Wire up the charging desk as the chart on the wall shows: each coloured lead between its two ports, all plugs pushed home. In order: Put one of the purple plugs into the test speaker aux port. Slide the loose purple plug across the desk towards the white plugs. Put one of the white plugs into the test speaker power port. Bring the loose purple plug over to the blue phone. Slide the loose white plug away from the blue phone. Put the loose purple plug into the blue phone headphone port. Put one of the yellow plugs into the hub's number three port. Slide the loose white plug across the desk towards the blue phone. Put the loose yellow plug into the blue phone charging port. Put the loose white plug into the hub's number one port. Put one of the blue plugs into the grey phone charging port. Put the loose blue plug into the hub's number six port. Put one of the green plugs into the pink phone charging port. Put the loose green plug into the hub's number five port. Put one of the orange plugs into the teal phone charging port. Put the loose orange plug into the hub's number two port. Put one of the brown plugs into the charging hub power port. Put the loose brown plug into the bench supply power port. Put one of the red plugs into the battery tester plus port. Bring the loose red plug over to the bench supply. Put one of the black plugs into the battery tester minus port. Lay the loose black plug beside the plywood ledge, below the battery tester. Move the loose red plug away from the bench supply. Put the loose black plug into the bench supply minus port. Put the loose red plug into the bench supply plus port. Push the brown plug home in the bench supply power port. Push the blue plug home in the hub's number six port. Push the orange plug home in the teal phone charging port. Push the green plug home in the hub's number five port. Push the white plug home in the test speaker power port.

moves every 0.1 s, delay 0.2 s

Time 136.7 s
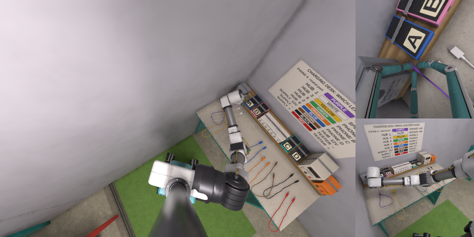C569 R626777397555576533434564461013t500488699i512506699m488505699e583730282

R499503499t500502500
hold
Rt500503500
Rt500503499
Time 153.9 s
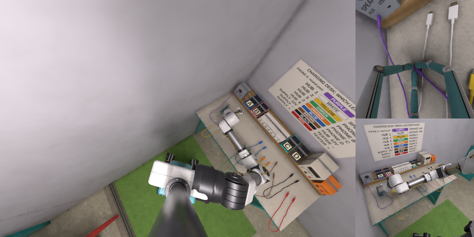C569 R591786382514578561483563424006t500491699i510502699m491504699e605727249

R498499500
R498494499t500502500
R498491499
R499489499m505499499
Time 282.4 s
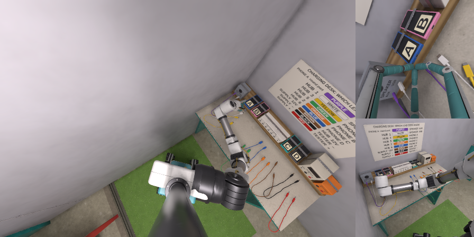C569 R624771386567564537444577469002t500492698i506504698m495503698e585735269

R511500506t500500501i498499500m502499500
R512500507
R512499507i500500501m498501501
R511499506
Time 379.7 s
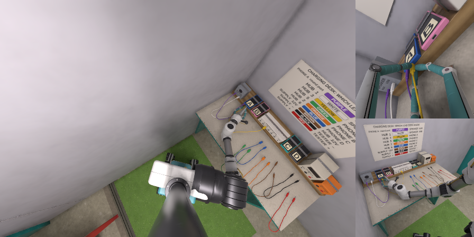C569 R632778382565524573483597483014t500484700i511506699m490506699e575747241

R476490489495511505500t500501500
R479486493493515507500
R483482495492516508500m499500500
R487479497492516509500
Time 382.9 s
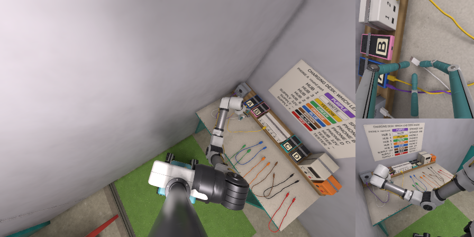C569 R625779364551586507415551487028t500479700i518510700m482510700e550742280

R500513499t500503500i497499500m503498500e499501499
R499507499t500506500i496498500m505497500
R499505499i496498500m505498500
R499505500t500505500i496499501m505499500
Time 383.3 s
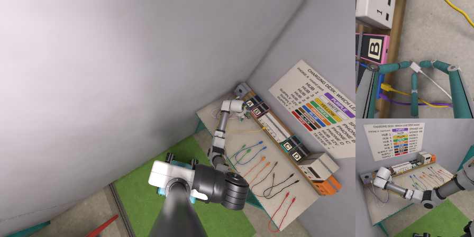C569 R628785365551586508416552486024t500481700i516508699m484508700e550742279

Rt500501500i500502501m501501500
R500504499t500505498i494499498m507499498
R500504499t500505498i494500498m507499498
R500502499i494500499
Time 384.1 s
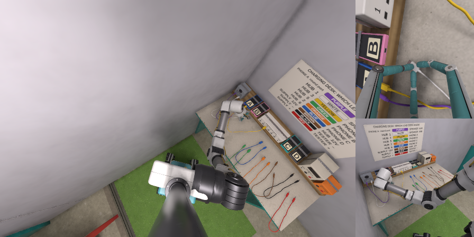C569 R628785365551586509416552486011t500491698i513504698m487504699e551742279

R498481499
R498484499
hold
hold
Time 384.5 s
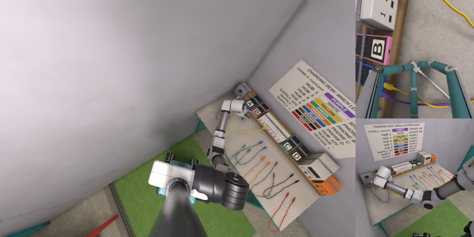C569 R628781364551586509416552486011t500491698i513505699m488504699e550742280

hold
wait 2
R498499499500501500500
hold
hold
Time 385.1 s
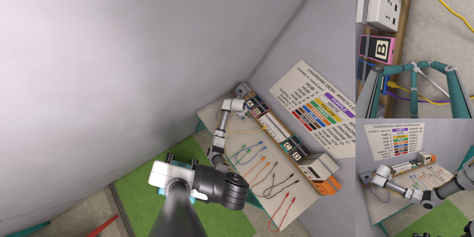C569 R627780364551586508416552486011t500491698i513505699m488504699e550742280

R499500500500500500500
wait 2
R499490499500499500500
R501480498500496500500
R508469496500491500500
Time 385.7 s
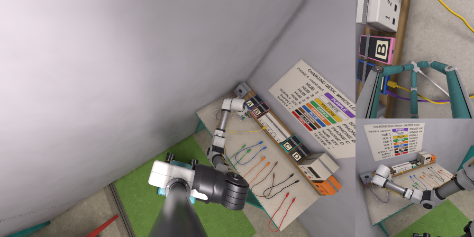C569 R627779364551586508415552487011t500492698i513505699m488504699e550742280

R517466494500485500500
R531474495500481500500
R541486497500479499500
R545498504500479499500
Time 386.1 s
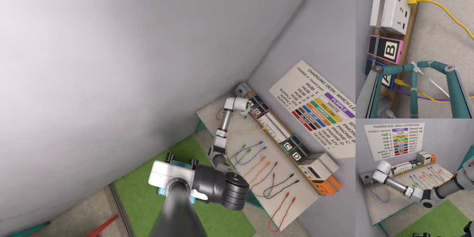C569 R631770364550586514417551477011t500492698i513505699m488504699e556742279

R541504510500480500500e535492496
R525510509501485500500e522495496
R509513503501490500500e509500493
R498512498
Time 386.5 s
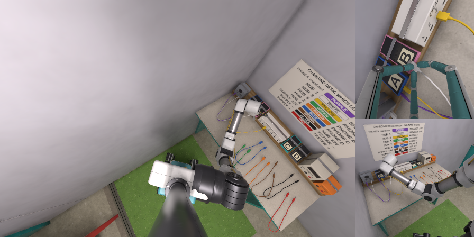C569 R645769366545586524425552458011t500492698i513505699m488504699e567740277

R495508496
R495506497500499500500t500498501i496500499m504500499
R495505497t500495501i499502500m501502500
R494505496t500489501i504505500m495506500
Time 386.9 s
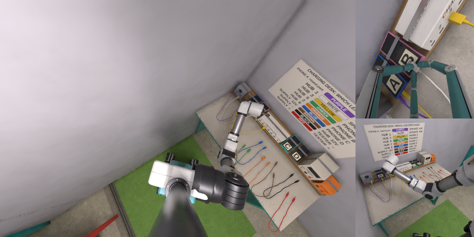C569 R645772367544585528428552454011t500491698i513505699m488504699e566741274

R494505496500500499500t500489501i505506501m494507501
R495505497503501495500t500491501i504505501m495505501
R496505498506501490500m498502500
R496506498509501487500t500499500
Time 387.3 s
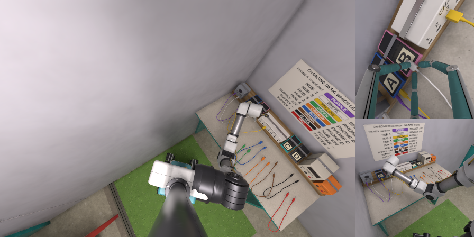C569 R644774366544585528428552454027t500480699i517510700m483510699e565743272

R496505498509501486500t500501500i500500499m501499500
R497504499507501489500t500502500
Rt500502500
Rt500502500
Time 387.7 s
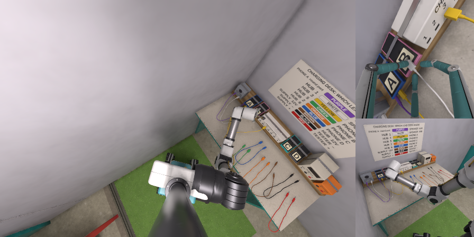C569 R644775366555576535436565460030t500477700i518511699m482510699e561747264

R499501499t500502500
hold
hold
R498502498503500495500i497498501m505497500
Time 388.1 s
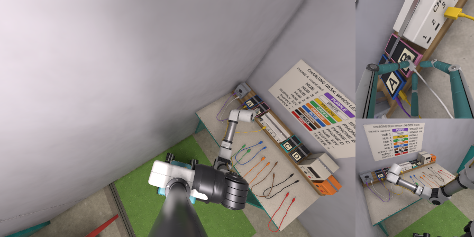C569 R644775366558573536438569462028t500479700i518511699m483510700e560747263

R496504498506500489500
R495506497509500485500i496498501m505497500
R494506497510500483500i495497500m505497500
R495507497511500483500i495497500m505497500e484508475
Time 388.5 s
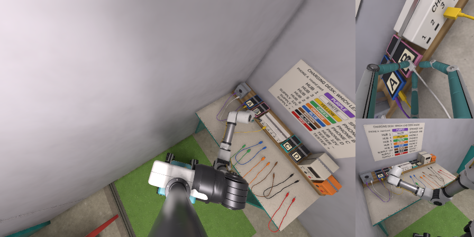C569 R644775366565565539445576466022t500479700i515509700m487507700e558749258

R495507498510500483500i495497500m505497500
R495505499508500488500i495497500m505497500
Ri495497500m505497500
Ri495497500m504498500
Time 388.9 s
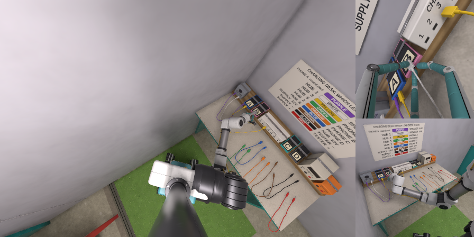C569 R644776366575548545459588475013t500479700i509505700m494503700e553751251

R499500500t500503499i498499499m502499499
R499499500t500507498i492496496m507496496
R498498499t500509497i491495495m509495495
R490497494501500498500i491495496m509495496
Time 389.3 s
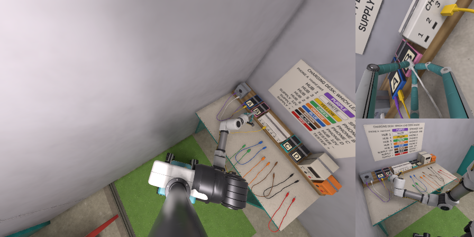C569 R643776366576546546461589476007t500480699i506503700m496502699e553752250

R482496486502500497500t500508498i490495496m511495496
R484493472503500495500t500508498i488494495m512494495
R493489460504500493500t500509497i487493494m513493494
R508487453505500491500t500510497i486493494m515492494
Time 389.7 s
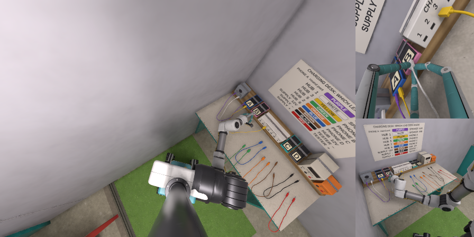C569 R640775362577543547463590478004t500483699i505502699m497501699e550753245

R517489453505500491500t500511497i484492493m516492493
R517500464504500493500t500512496i483491492m517491492
R511511478503500495500
R504513491
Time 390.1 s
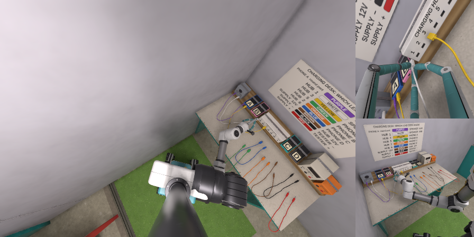C569 R644771348580534549471594482003t500484698i505502699m497501699e550753230

hold
R499503499
hold
hold
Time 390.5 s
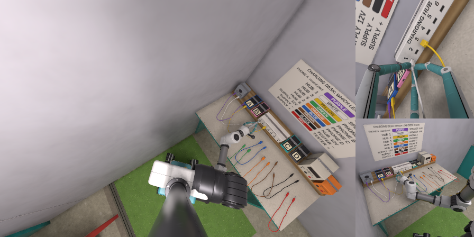C569 R645774346581531549474595484003t500484698i505502699m497501699e550753227

R492501495498499503500
R485501490496497506500
R479501485493495511500e500498483
R478502483490494514500
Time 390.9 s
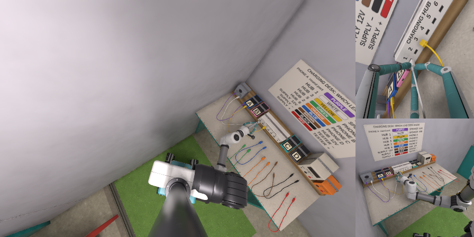C569 R643774344580534550471594482003t500484698i505502699m497501699e550752226

R478503484488493516500
R478506486487492518500
R480510487487491518500
R483515489488492517500
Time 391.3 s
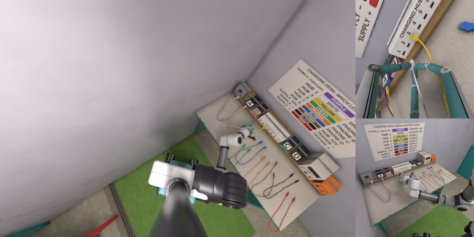C569 R636776339569552550458585469003t500484698i505502699m497501699e553751220

R487520493491494512500
R492522496495497507500t500511497i484492493e508499499
R496517498t500507498i490495495m509495495e501500500
Rt500501500i503503499m496503499
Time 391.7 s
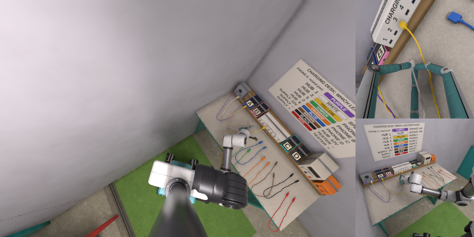C569 R631783337556568548449574456003t500484698i505502699m497501699e559750218

Rt500496501i512508500m487508500
Rt500495501i512507501m486508501
Ri510506501
Ri505503501m495503501
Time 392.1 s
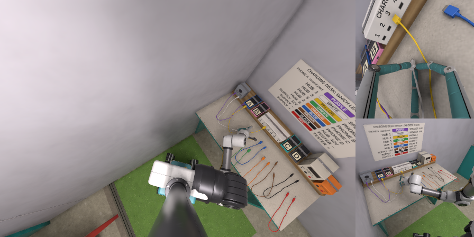C569 R630785336555568548448573456020t500481699i514507698m487507699e559750218

Ri504503501m497503501
Rm497503501
Ri504504502
R500500499m497504501
hold
R500500499m497504501
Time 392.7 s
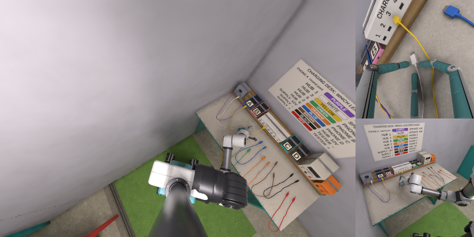C569 R631785336555568548448573456027t500479699i517509699m483509699e559750218

Ri503504501
Rm498503501
hold
Rm499502501
R500500501499504502500i502503501
R502498503497510505500
R504496505496517508500m500502501
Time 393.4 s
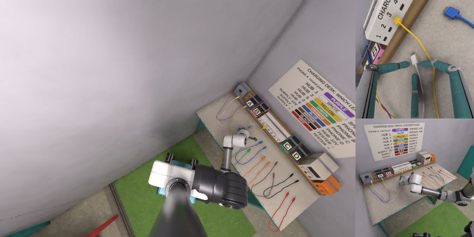C569 R631784336555568548448573456029t500479699i518510700m481511700e559750218

R505495506495520510500
R505494506495522510500m501499499e494504557
R506493506495522510500i500500501m501498499e496501559
R506493506494522510500i498498499m501498499e498498560
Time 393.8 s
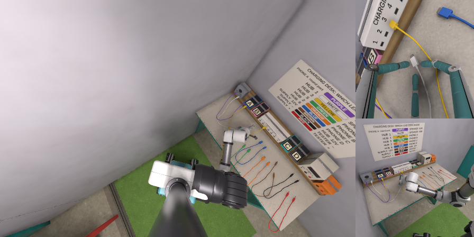C569 R632784337556575535435566463032t500479699i520513700m481513701e557752233

R507494506494522511500i498497499e502494559
R507499505495518509500e504493550
R508506504497513506500
R507511502498507503500
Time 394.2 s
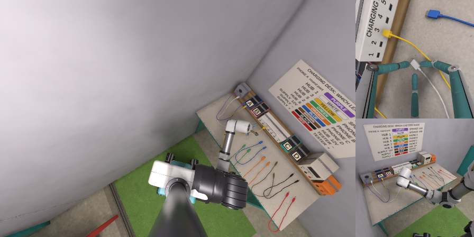C569 R635782337553583516420555478029t500479699i518511700m482511699e557751251

R504511501
R502508500t500504500i495497500m504497500
R500506500
R500506499500500500500t500504500i495499500m504499500
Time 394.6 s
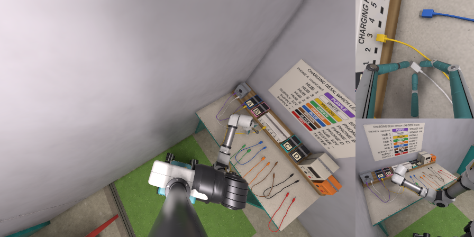C569 R637785338551586510416552484027t500479699i518509699m483509699e557750255

R499506499t500504500i496500500m504500500
Rt500504501i500502501m500502501
Rt500501500i498501500m502501500
R500504499t500503499i493499499m506499499
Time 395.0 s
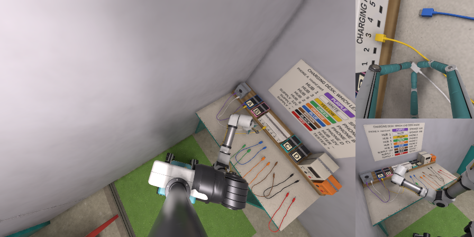C569 R637785338551586509416552484016t500485699i513505699m486505699e558750256

R500502499t500504498m507499499
R500499499
R500495499
R500490499
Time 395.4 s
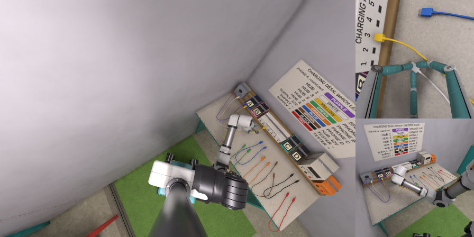C569 R637785338551586509416551484011t500490698i512503699m487504699e558750256

R499483500i493499498
R498482500
hold
hold
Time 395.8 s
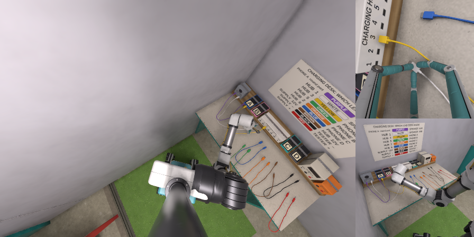C569 R637781338551586510416551484012t500490698i512504699m487505699e558749256

hold
hold
R499488500500499500500
R500476502500497501500
R502466514500492501500
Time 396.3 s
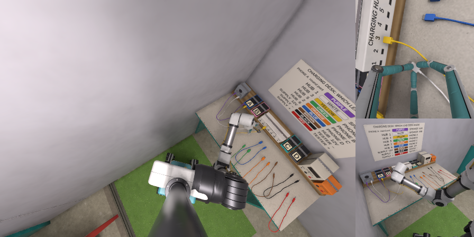C569 R637780338551586509416551484012t500490698i512504699m487505699e558749257

R504466529499487502500e521487528
R508475545499483503500e525482536
R514486555499481503500e529478538
R524496553499480503500e534476534
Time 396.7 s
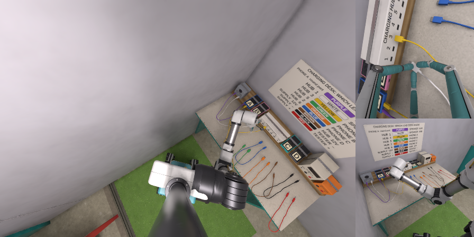C569 R638770344548587514417550475012t500490698i512504699m487505699e564746264

R532501544499481503500
R524509526500486503500
R511515510500491502500
R500514501501495501500t500499501i495500499m505500499
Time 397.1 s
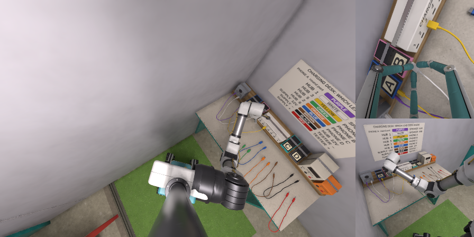C569 R645768361541589521423546457012t500490698i512504699m487505699e574739273

R497509498t500495501i499503500m501502500
R496505498t500493501i502504500m499504500
R496504497t500495501
R495504497t500493501i505505500m496505500
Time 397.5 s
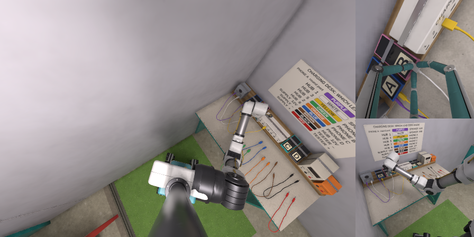C569 R646772363538589524425545452015t500487699i513505700m486506699e574740272

R495503497501500498500t500494500
R495504497504501493500t500494500i503502500m497501500
R495506497508501487500t500497500
R495507497511501482500t500501500
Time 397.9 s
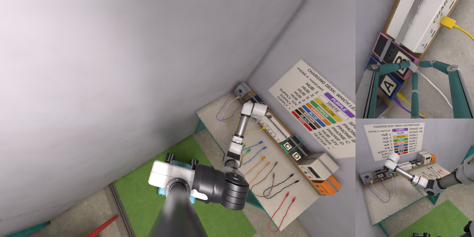C569 R645773362539589525425546453029t500479699i518511700m482511699e573741269

R495507497512501481500
R496505498509501485500t500503500
Re491506488
Rt500503500
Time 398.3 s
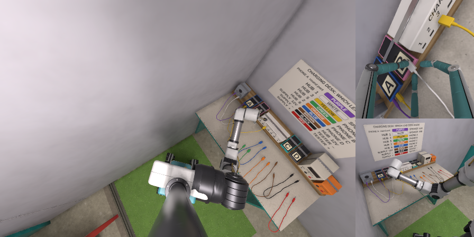C569 R645775362555577534435564460030t500478700i518511700m482510699e568747258

hold
hold
hold
R498502499503500495500i496497500m504498500
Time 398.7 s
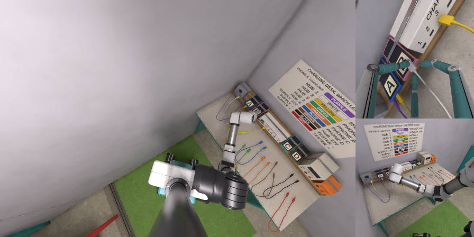C569 R645775363559573536438569462029t500479700i518511700m482510699e566747257

R497504499506500489500
R496506499509500485500t500501500i496498500m504498500
R496507499510500483500i495498500m504498500
R496507499511499483500i496498500m504498500
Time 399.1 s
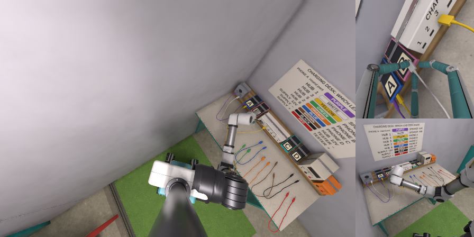C569 R645775363565565539444576466023t500480700i514508699m486508699e564749253

R496507499510499483500i496497500m504498500
R496505499508499488500i496497500m504498500
Ri496498500m504498500
Ri495498500m504497500
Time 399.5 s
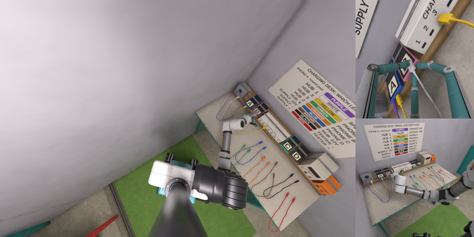C569 R645776363575548546459588475015t500479700i509505700m490506699e560751246

Ri496498500m504497500
R499499500i496497500m504497500
R497498499t500503499i498499499m502499499
R491497495501500498500t500508497i492495496m508496496
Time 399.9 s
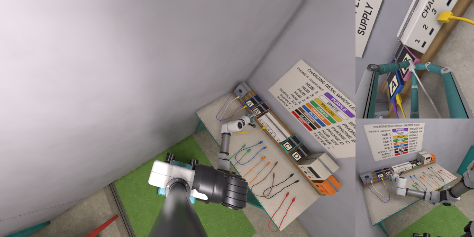C569 R645776363576546547461589476009t500479700i505503700m494503700e560751245

R484497488501500497500t500509497i491495495m509495495
R483493476503500495500i491495496e486504473
R489489465504500493500t500507498i490495496m510495496
R502487459505500491500t500508498i489494496m511495496
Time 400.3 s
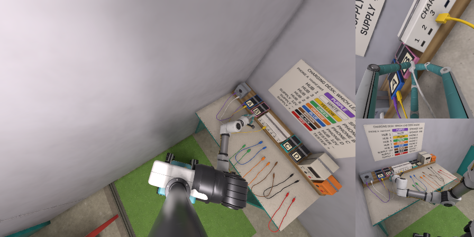C569 R641775360577543547463590477004t500483698i504502699m495502699e557752240

R512490459505500491500i489494495
R514501469504500493500t500508498
R509511482503500495500
R503513492
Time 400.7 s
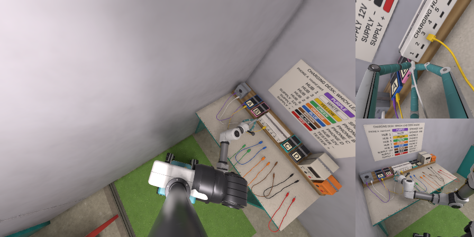C569 R644771348580534549472594482004t500484698i504502699m495502699e557752227

Ri489494495
hold
hold
R501503499502495498500t500510497i486492494m514493494
